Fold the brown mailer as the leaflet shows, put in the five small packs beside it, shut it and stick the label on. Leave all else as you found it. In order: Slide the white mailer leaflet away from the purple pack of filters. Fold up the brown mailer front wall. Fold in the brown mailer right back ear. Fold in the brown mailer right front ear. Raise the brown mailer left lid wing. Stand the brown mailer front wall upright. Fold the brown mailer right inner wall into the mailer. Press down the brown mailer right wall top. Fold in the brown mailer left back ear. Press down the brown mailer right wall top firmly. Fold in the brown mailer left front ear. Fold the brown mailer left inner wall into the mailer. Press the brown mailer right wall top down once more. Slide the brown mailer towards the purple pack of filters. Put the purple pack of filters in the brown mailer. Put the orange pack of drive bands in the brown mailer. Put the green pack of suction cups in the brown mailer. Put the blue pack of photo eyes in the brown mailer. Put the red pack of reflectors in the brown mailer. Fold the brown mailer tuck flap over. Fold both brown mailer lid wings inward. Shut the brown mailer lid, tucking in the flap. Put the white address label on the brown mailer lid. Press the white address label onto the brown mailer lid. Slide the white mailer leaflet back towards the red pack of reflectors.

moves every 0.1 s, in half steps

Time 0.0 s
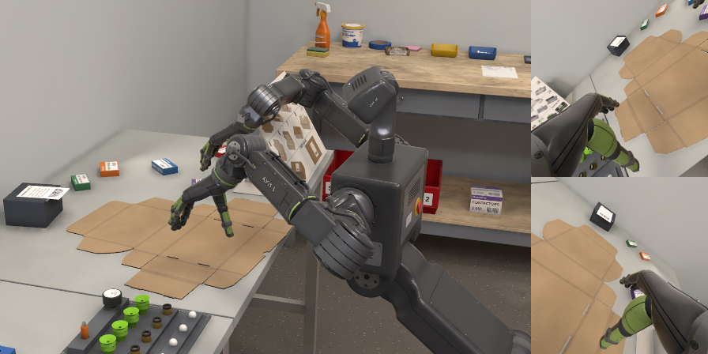C522 R474684719500600500409500541096t515488623i521606624m504606625r487607622l472604602e531643778 L469681628501600500591499459096t515512623i521394624m504394625r487393622l472396602e536661563

R500498502 L500498502
R500496502 L500494502
R502488502e500490498 L500488502e500490500
R502478502e498478498 L502478502e502478500
R500468502e498466500 L502466502e502466500
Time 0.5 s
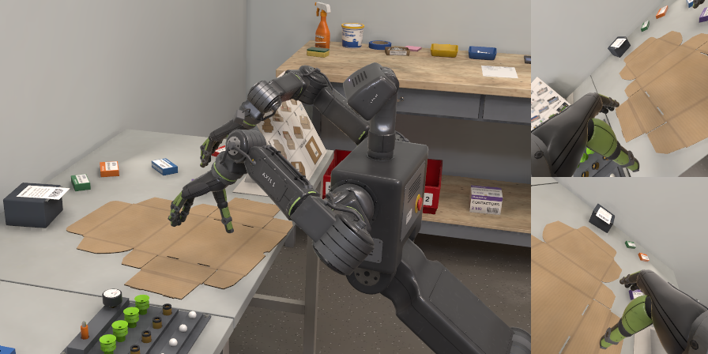C522 R474681719500600500409500541096t515488623i521606624m504606625r487607622l472604602e531641778 L469679627501600501591499459096t515512623i521394624m504394625r487393622l472396602e536658563

R500460502e498460498 L500458504e500460500
R500452502e500456498 L500450504e498458500
R502446502e502454496 L500446502e496456500
R502452502e500456498 L500452502e498458500
R500454502e500456498 L502454502e500458500
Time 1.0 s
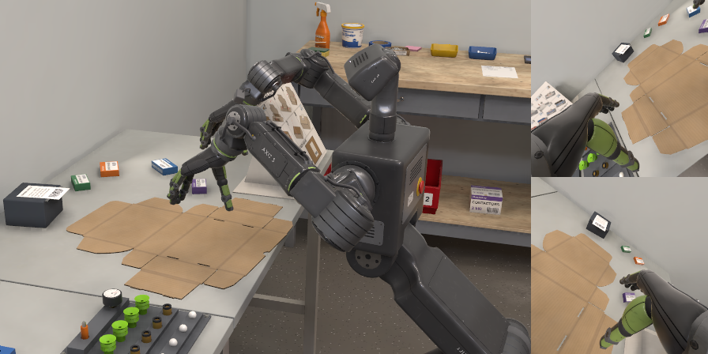C522 R474668719501600500409500541096t515488623i521606624m504606625r487607622l472604602e531629778 L468666628501600501591500459096t515512623i521394624m504394625r487393622l472396602e535647563

R500456502e500458498 L502456502e500458500
R502460502e498460498 L500458502e502460500
R502458502e498458498 L500458502e500460500
R500456502e500456498 L502456502e502458500
R500458502e500458498 L502456502e502458500
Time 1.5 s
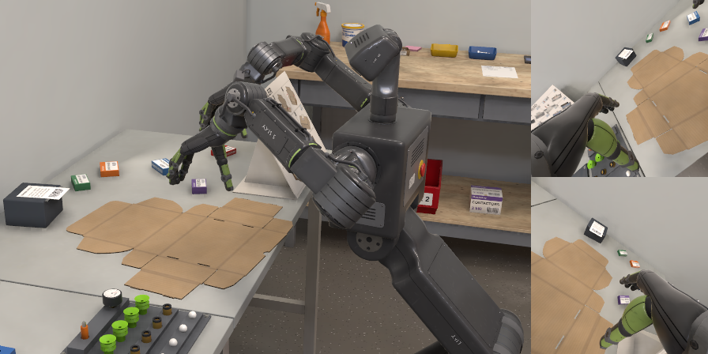C522 R474656719501600500409500541096t515488623i521606624m504606625r487607622l472604602e531617778 L469654628501600500591499459096t515512623i521394624m504394625r487393622l472396602e535635563

R502458502e498460498 L502456502e500460500
R502456502e498458498 L502456502e500460500
R502454500e500456498 L500454502e500458500
R502460500e498460498 L500460502e502460500
R502462502e498460498 L502460502e502460500
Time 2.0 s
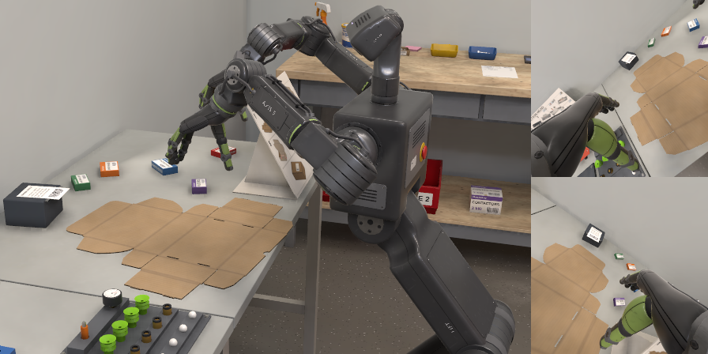C522 R474645719501600500409500541096t515488623i521606624m504606625r487607622l472604602e531606778 L468643628501600500591499459096t515512623i521394624m504394625r487393622l472396602e535624563

R502460502e500460500 L502458502e502460500
R502456502e500458498 L502456502e500460500
R502458502e498460498 L502458502e502462500
R502458502e498460498 L502458502e502462500
R502460502e498460498 L502460502e502462500
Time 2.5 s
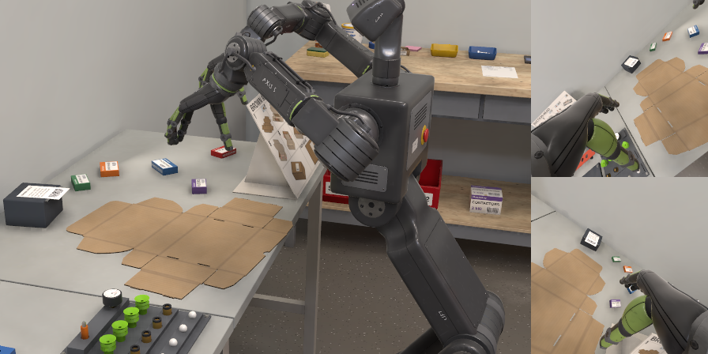C522 R474634719501600500409500541096t515488623i521606624m504606625r487607622l472604602e531595778 L468632628501600501591499459096t515512623i521394624m504394625r487393622l472396602e535613563

R502466502e498462500 L502466502e504462498
R504474502e496468500 L502474502e506466498
R504486502e498482500 L504484502
hold
hold
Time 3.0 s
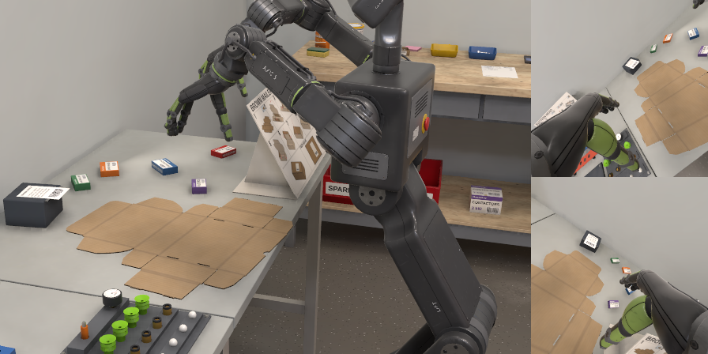C522 R474630719501600500409501541096t515488623i521606624m504606625r487607622l472604602e531589778 L468628628501600500591499459096t515512623i521394624m504394625r487393622l472396602e536607563

hold
hold
L502496502
B497502501
B488507506
B475513512
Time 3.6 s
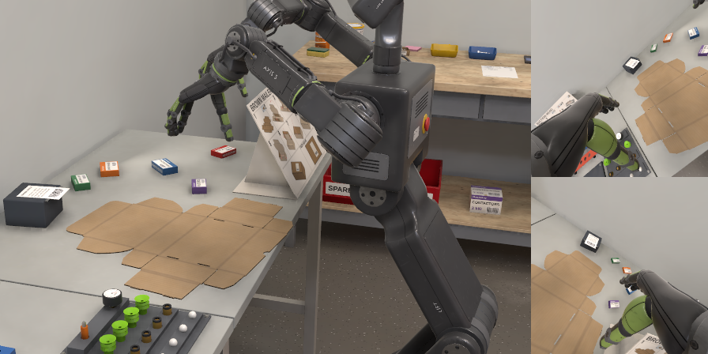C522 R474630718501600500409501540096t515488623i521606624m504606625r487607622l472604602e531589776 L469628626501600500591499459096t515512623i521394624m504394625r487393622l472396602e538607561

B463520518
B454525522
B449527525
B448528525
B450527524
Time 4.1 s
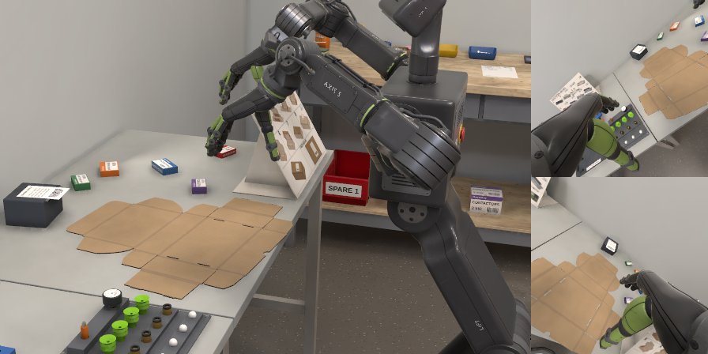C522 R491629685500600501405500532096t515488623i521606624m504606625r487607622l472604602e541589750 L494627594500600501594500467096t515512623i521394624m504394625r487393622l472396602e567607537

B457523521
B466518516
B478512511
B491505505
hold
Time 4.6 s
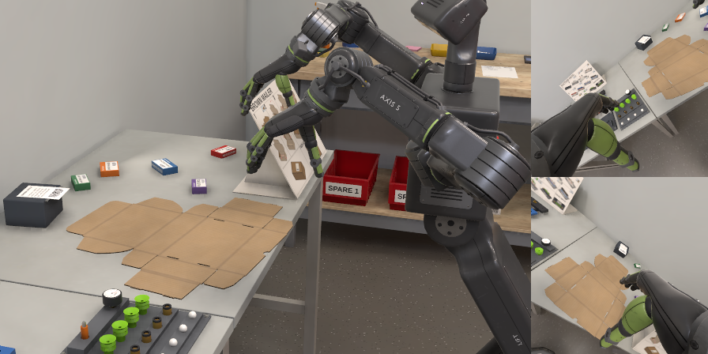C522 R503629667500600501404500528096t515488623i521606624m504606625r487607622l472604602e549589735 L510627576500600501596500472096t515512623i521394624m504394625r487393622l472396602e584606522

hold
hold
hold
hold
hold
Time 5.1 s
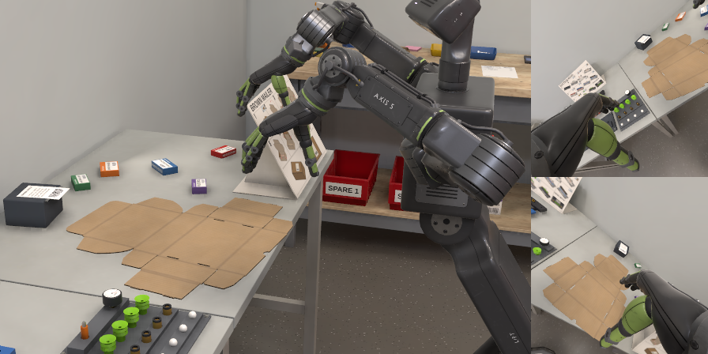C522 R501630669501600500404501528096t515488623i521606624m504606625r487607622l472604602e549589735 L508628577501600501596499472096t515512623i521394624m504394625r487393622l472396602e585607523

R502498502
hold
hold
E498500
E482498
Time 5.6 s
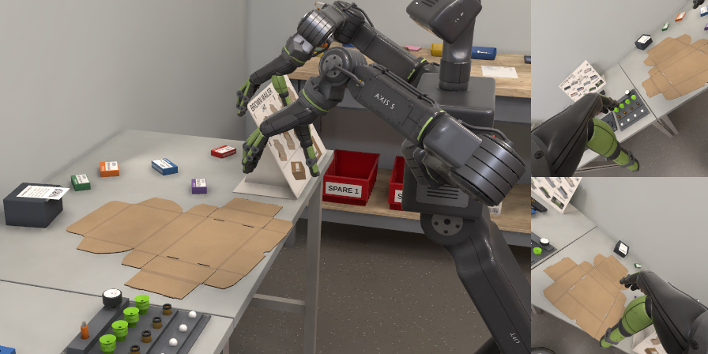C522 R501630668501600500404501528096t515488623i521606624m504606625r487607622l472604602e549589735 L508627577501600500596499472096t515512623i521394624m504394625r487393622l472396602e584607523

E454493
E419488
E391484
E374482
E374482
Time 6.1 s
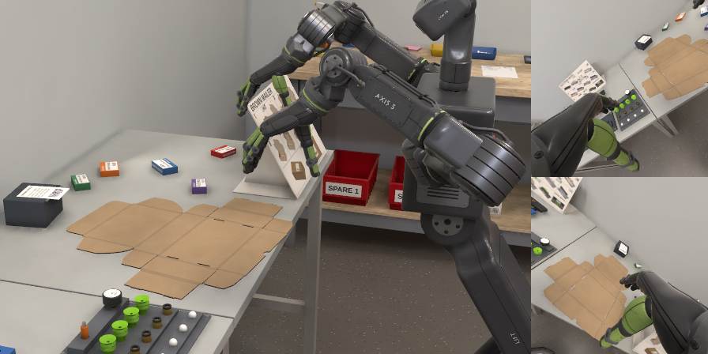C522 R501630668501600500404500528096t515488623i521606624m504606625r487607622l472604602e549589735 L508627577501600501596499472096t515512623i521394624m504394625r487393622l472396602e584607523

E390485
E421489
hold
hold
hold
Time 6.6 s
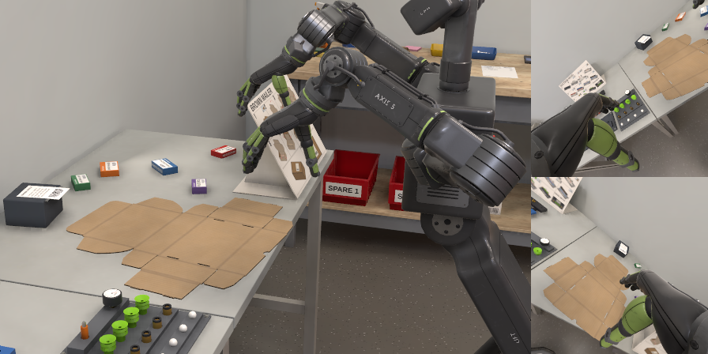C522 R501630668501600500404500528096t515488623i521606624m504606625r487607622l472604602e549589735 L508627577501600501596499472096t515512623i521394624m504394625r487393622l472396602e584607523

hold
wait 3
R503498500
R504500499497500500500
R505502493493500498500
R508506488486502497500e501500501
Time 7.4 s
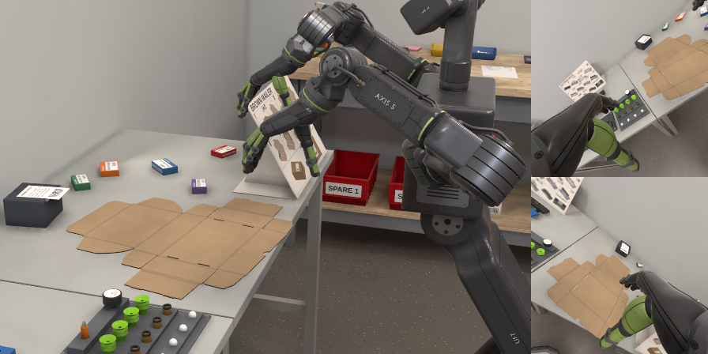C522 R501630667502600497404503528096t515488623i521606624m504606625r487607622l472604602e549590735 L508627577501600501596499472096t515512623i521394624m504394625r487393622l472396602e584607523

R509508481480504493500e503498503
R513510472475504490500e501502504
R514512465468506489500e500504506
R516512461462508486500e501506510
R519508456456510481500e502506511
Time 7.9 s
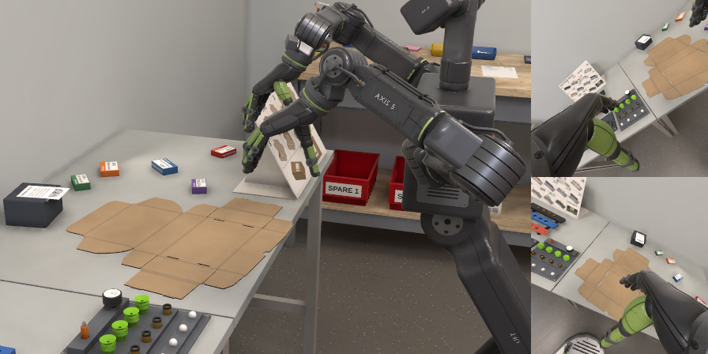C522 R505634656512594468407522530096t515488623i521606624m504606625r487607622l472604602e549590737 L508627577501600501596499472096t515512623i521394624m504394625r487393622l472396602e584607523

R522502450450514478500e502508511
R524494446446518476500e502508511
R525486442440522470500e502508514
R524476443437526463500e504510516
R518466446434530460500e504510516
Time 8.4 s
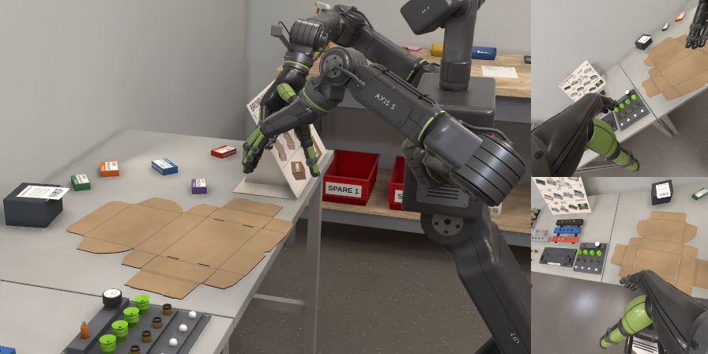C522 R511629639522558422426562525096t515488623i521606624m504606625r487607622l472604602e550592740 L508627577501600501596499472096t515512623i521394624m504394625r487393622l472396602e584607523

R511456450431534454500e505510517
R503444459427538447500e503514519
R490432468425542441500e505516520
R475426482424544437500e506512519
R460424498419548433500e506516522
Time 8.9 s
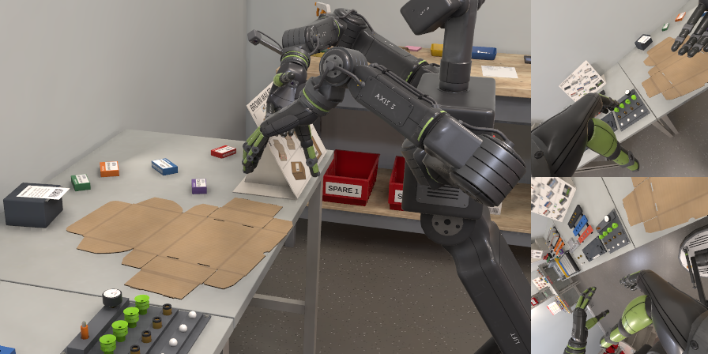C522 R506610628497487401475596488096t515488623i521606624m504606625r487607622l472604602e551595745 L508627577501600501596499472096t515512623i521394624m504394625r487393622l472396602e584607523

R445426517418550428500e506516522
R432432538418550426500
R422444557417552424500
R413458577416554423500
R409478596414554424500
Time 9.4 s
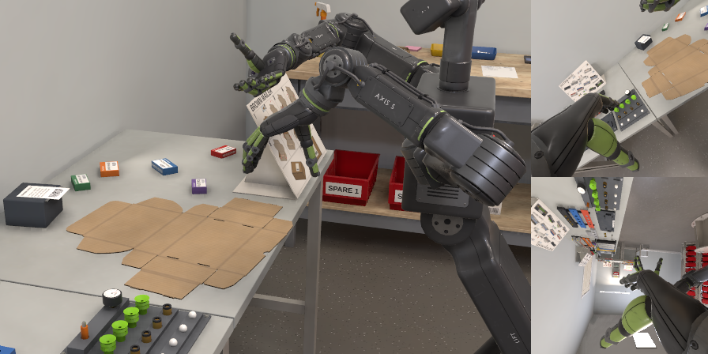C522 R482594644429452449514562423096t515488623i521606624m504606625r487607622l472604602e554599751 L508627577501600501596499472096t515512623i521394624m504394625r487393622l472396602e584607523

R409498613413556425500
R412518626414558430500
R420532638416560438500e506518516
R431544647422564447500e506514513
R444550655427568453500e505514512
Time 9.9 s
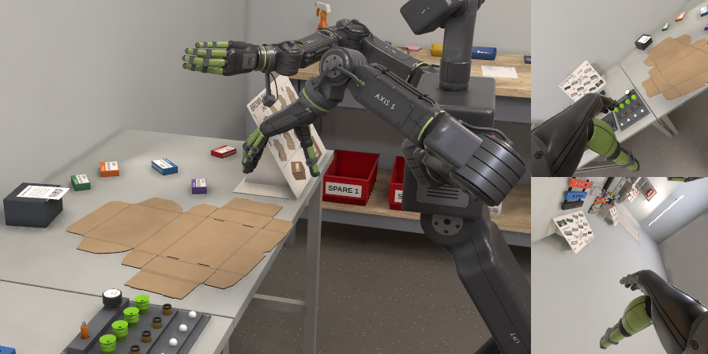C522 R458604683403496524476489404096t515488623i521606624m504606625r487607622l472604602e556604756 L508627577501600501596499472096t515512623i521394624m504394625r487393622l472396602e585607523

R455556658435572459500e501512507
R469556659444576465500e497512503
R483552654455576468500
R499550647465574470500
R514546637473572468500
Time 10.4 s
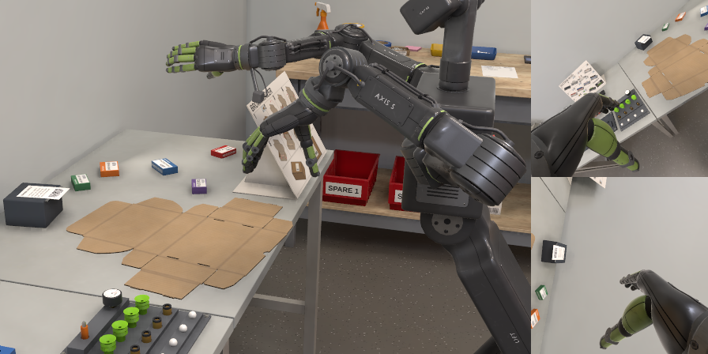C522 R454622727446544572416472454096t515488623i521606624m504606625r487607622l472604602e556607757 L508627577501600501596499472096t515512623i521394624m504394625r487393622l472396602e585607523

R526542620479566465500e486508488
R536540602480558464500e484514488
R543538585482552462500e484516488
R549534569483546461500
R551534553483538461500
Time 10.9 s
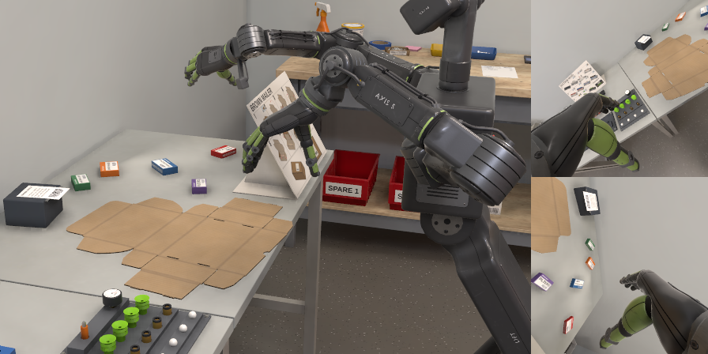C522 R467634751505566575400502505096t515488623i521606624m504606625r487607622l472604602e552610755 L508627577501600501596499472096t515512623i521394624m504394625r487393622l472396602e585607523

R551530538483532464500
R548524526484526468500e488510490
R543518517487520471500
R539516513487516474500
R532510509488514481500
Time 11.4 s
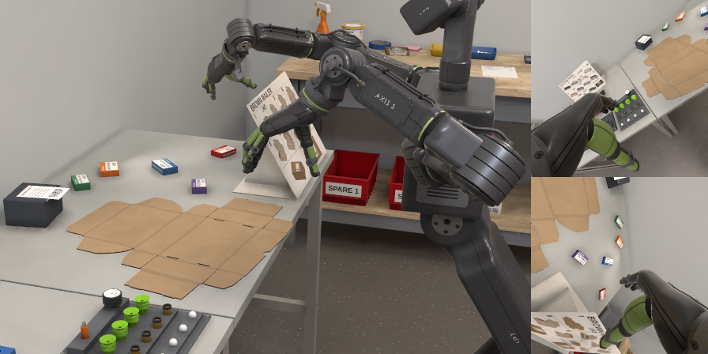C522 R479640756539569561408532523096t515488623i521606624m504606625r487607622l472604602e550612753 L508627577501600501596499472096t515512623i521394624m504394625r487393622l472396602e585607523

R524508505491510484500
R517504504493506490500
hold
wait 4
R504496502
R506496503
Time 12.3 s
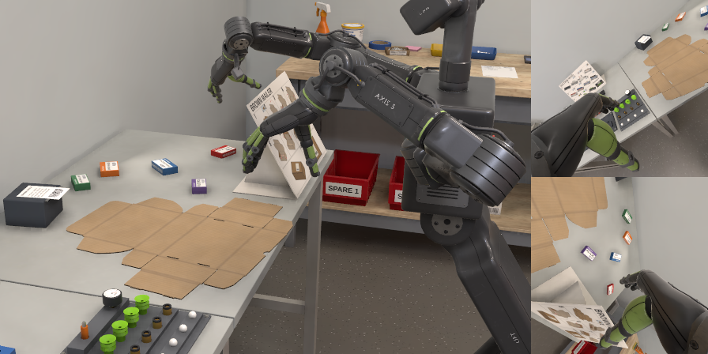C522 R482641756545569557411538525096t515488623i521606624m504606625r487607622l472604602e550612752 L508627577501600501596499472096t515512623i521394624m504394625r487393622l472396602e585607523

hold
R504498502
hold
R504500502t500504501i500496501m500495500r500495500l500497502
R511510512t500512501i500488501m500488500r500488500l500491505
R520524522t500511501i500486501m500488500r500488500
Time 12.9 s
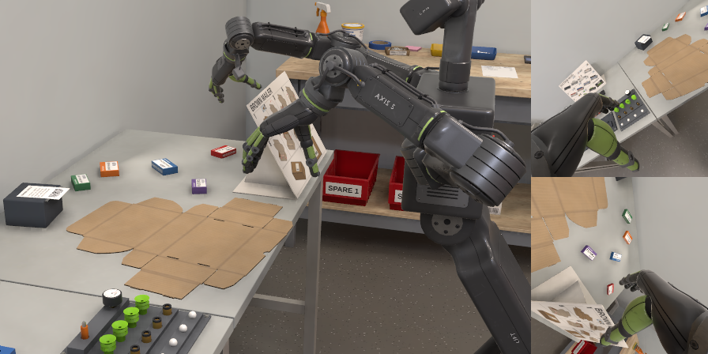C522 R483642757545569557411538525093t515493624i521600626m504601625r488601622l472601604e551612754 L508627577501600501596499472096t515512623i521394624m504394625r487393622l472396602e585607523

R526530528t500513500i500488500m500488500r500488500l501491504
R526530528t500512500i500489500m500488500r500488500l501490503
R524530527t500512500i500489500m500488500r500488500l501490502
R523530525501500499500t500513500i500489500m500488500r500488500l500486501
R520526522t500511500i500489500m500488500r500488500l500488500
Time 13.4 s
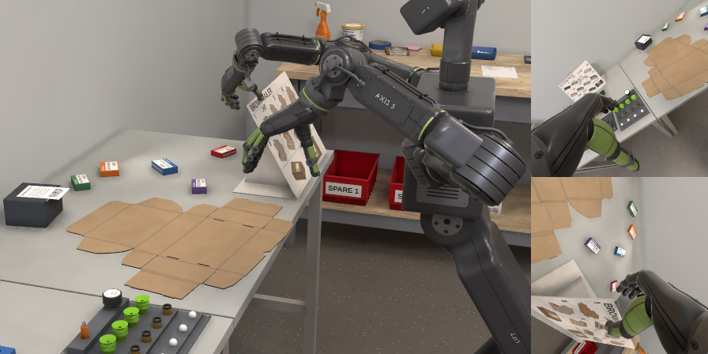C522 R489650764545568557411538525054t515512624i521580626m504581625r488581622l473583609e557618761 L508627577501600501596499472096t515512623i521394624m504394625r487393622l472396602e585607523

R518520519t500510500i500488500m500488500r500488500l500489500
R516518518t500509500i500494500m500495500r500495500l500496500
R518520519t500502500i500495500m500495500r500495500l500496500
R518520519t500503500r500498500
R516518518t500503499i500496499
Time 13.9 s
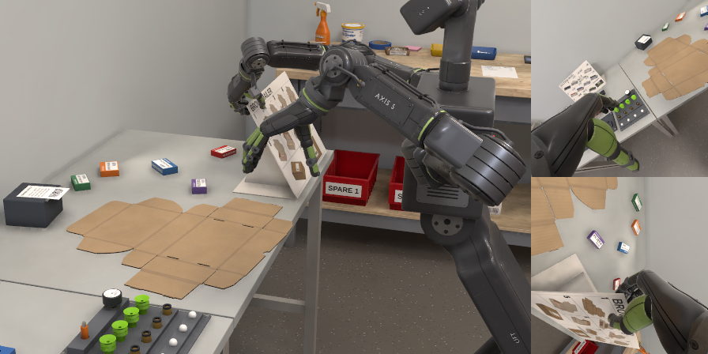C522 R493656769545568557411538525032t515522625i521569626m504570625r488570622l473572609e561621766 L508627577501600501596499472096t515512623i521394624m504394625r487393622l472396602e585607523

R511512512t500502500i500499500l500499500
Rt500501500i500501500
hold
hold
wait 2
Rt500505500i500495500m500495500r500495500l500495500
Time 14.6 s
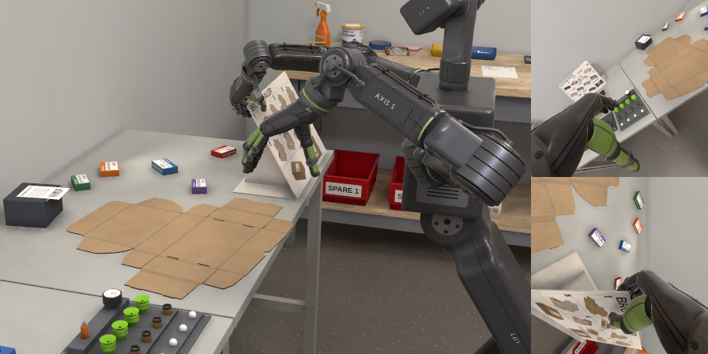C522 R494658770546568557411538525029t515525624i521569625m504569625r488570622l473571609e563622767 L508627577501600501596499472096t515512623i521394624m504394625r487393622l472396602e585607523

hold
Rt500505500i500494500m500495500r500495500l500495500
Rt500504500i500494500m500495500r500495500l500495500
Rt500504500i500494500m500495500r500495500l500495500
Rt500504500i500494500m500495500r500495500l500495500
